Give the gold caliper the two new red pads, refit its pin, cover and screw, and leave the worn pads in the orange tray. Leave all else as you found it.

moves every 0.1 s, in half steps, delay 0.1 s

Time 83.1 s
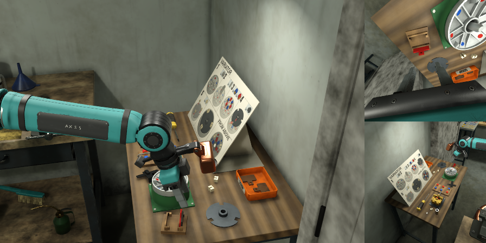C530 R495683454531595498508500600050

hold
hold
hold
hold
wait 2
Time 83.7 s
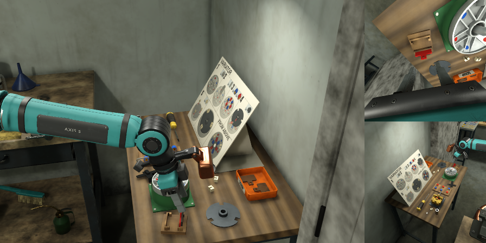C530 R494684454530595497508500600050

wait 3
R498508501500500500478
R500520500
R500530500
R499532498
R497528499
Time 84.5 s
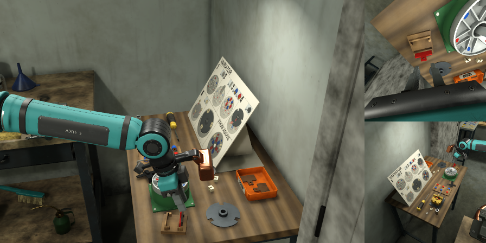C530 R495688454530595497508500600028

R497522499
R498516501
R498510501
hold
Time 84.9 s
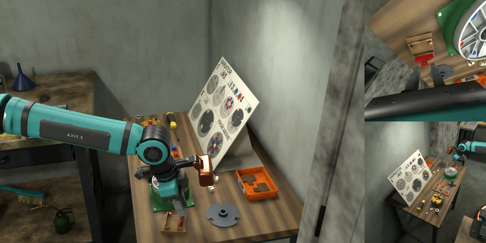C530 R495691454530595497508500600028

hold
hold
R498498501502502499472
hold
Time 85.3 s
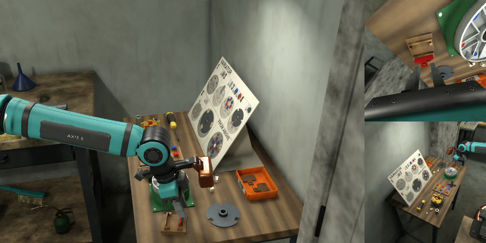C530 R494692454530595497508500600027

hold
R499496498500500500500
hold
hold
R498498501
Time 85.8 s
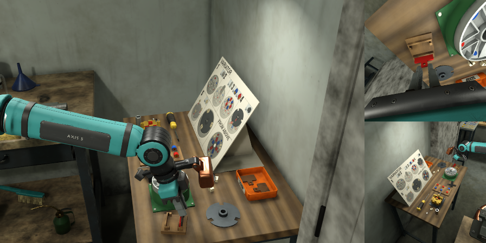C530 R495692453530595498509500600016

hold
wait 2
R498486501
R498474501
R498460501501496502500
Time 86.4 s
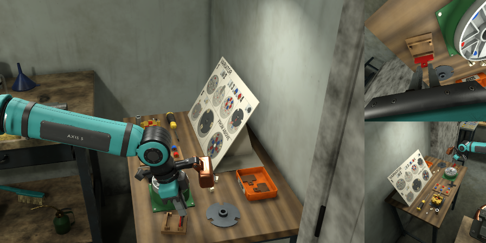C530 R495691454530595498509500600016

R498446501500488504500
R494422502499472509500
R492400512499456513500
R483398543499442513500
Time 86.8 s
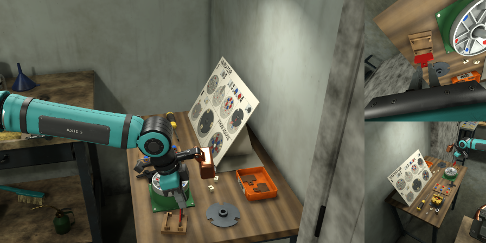C530 R494681454527596501497500600016

R475412581500434511500
R469442616500434504500
R464464635502436499500
R461482645503440497500
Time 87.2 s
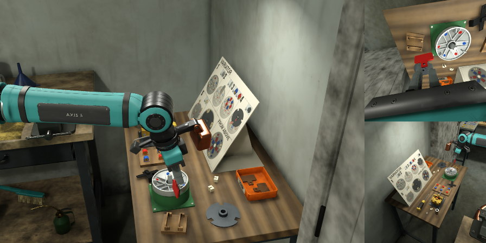C530 R490669469521597508463500593016

R459488650503442497500
R459490650505442496500
R460490652505444496500
R459492650505444496500
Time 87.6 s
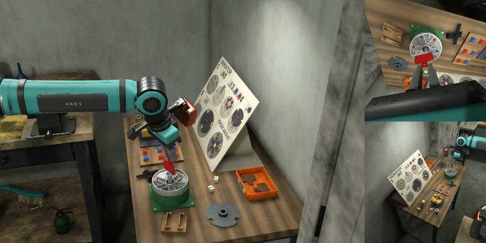C530 R485668492520597516436501577016

R457492651506444498500
R457492651506442498500
R457490651506442498500
R459490650506442498500
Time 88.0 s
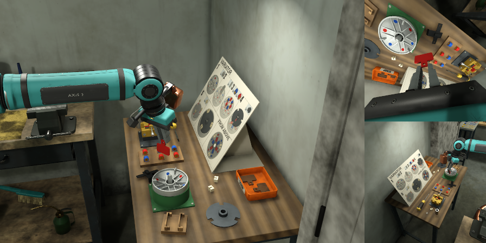C530 R478667515515596523416500554016

R459492650507444497500
R456492649508444499500
R456490649508444499500
R456490649506442500500
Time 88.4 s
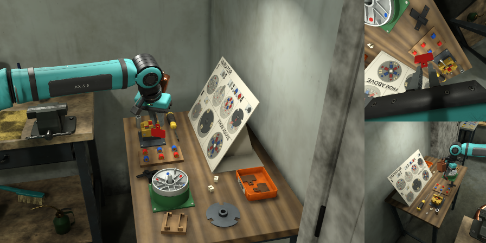C530 R472665538508595529403500526016

R456492649506442500500
R458492646506444500500
R458496638507448501500
R465512611505458502500
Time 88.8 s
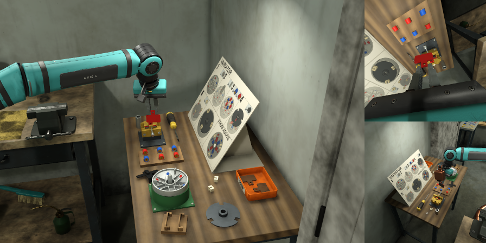C530 R466664561499595533400500495016

R474532580504470500500
R484552545503482501500
R491562521
R497562508
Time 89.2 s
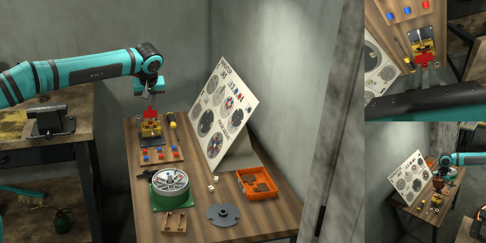C530 R463671572494594534402500481016

R498554501
R497536499
hold
hold
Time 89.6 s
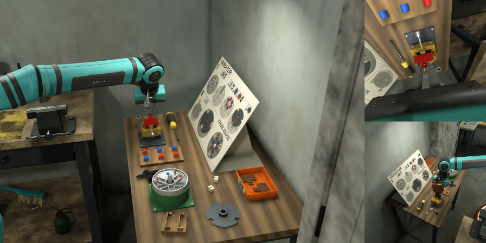C530 R463679572493594534402500481016

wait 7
R499498498
R499502496
R499506496
R499510496
R499512496
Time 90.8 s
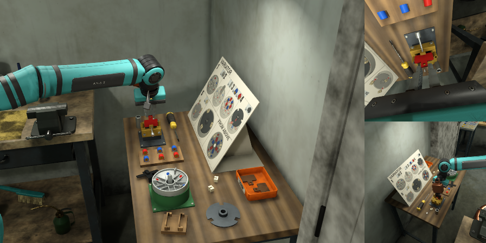C530 R463680572493594534402500481016

R497512497
R497512497
R499512496
R499512498
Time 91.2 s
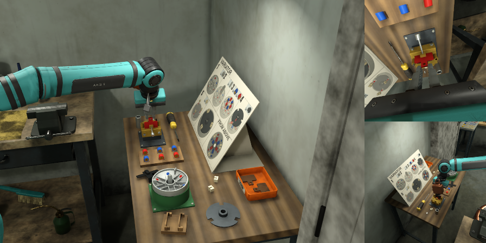C530 R463682572493594534402500481016

R499512498
R499512498
R497512499
R499512498
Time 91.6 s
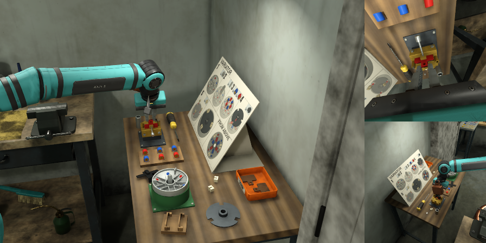C530 R463684572493594534402500481016

R499512496
R499512496
R499512498
R497510499
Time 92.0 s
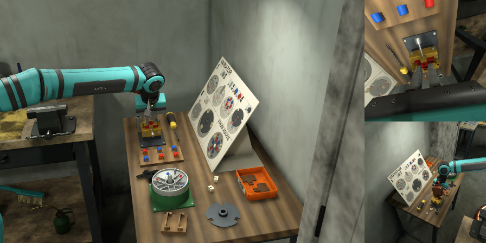C530 R463687572493594534402500481016

R497508499
hold
hold
hold
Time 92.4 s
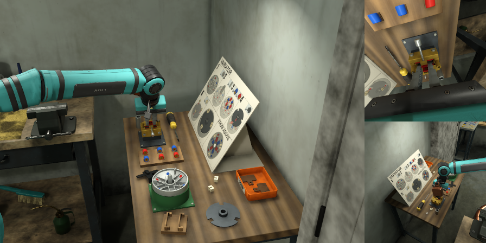C530 R463688572493594534402500481016

hold
R497500499502500499510
R497500499502500499507
hold
hold
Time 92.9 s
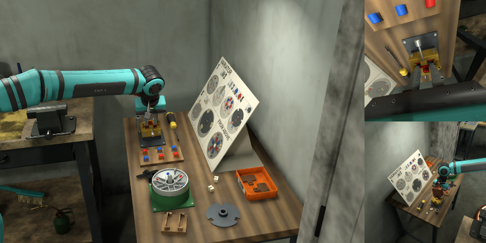C530 R463689572494594534402500481023

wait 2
R499486498
R499478492497500499508
R504476468490500497500
R508482441481500495500
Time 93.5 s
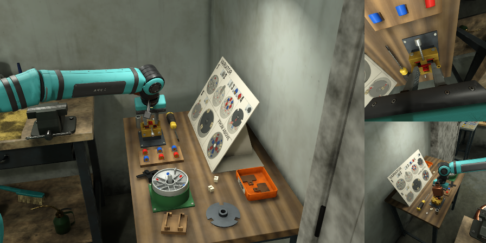C530 R463687571494594533402500481031

R516492416474500493500
R515498408470500495500
R512508424475500497500
R507512448482500499500
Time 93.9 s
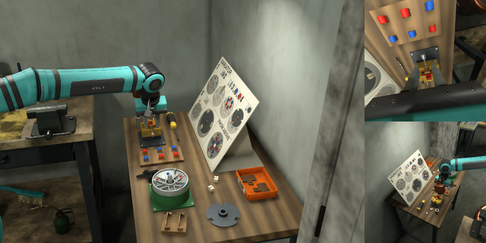C530 R465686558497598520402500481031

R504512473
hold
hold
hold
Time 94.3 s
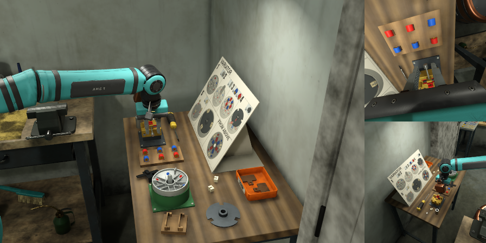C530 R466688555497599516402500481031

hold
R497506499499500498494
R497514499
R497522499
R497524499
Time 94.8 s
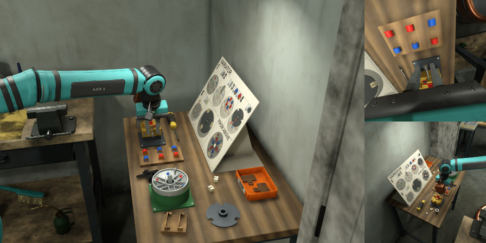C530 R466689555497599515402500481025

R498520501
R498512501
hold
hold
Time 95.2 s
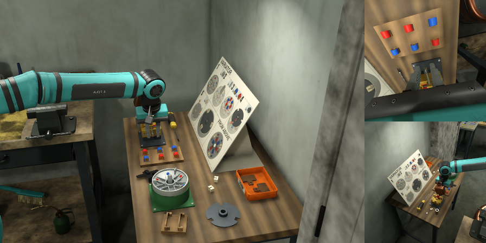C530 R466693555497599515402500481025

R497498497502500499476
hold
hold
hold
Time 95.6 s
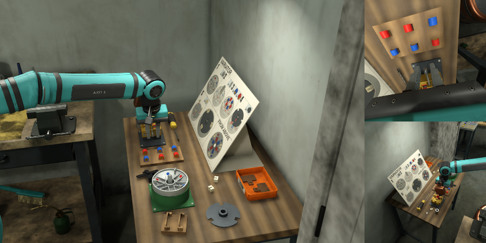C530 R466693555498599516402501481025

hold
hold
hold
hold
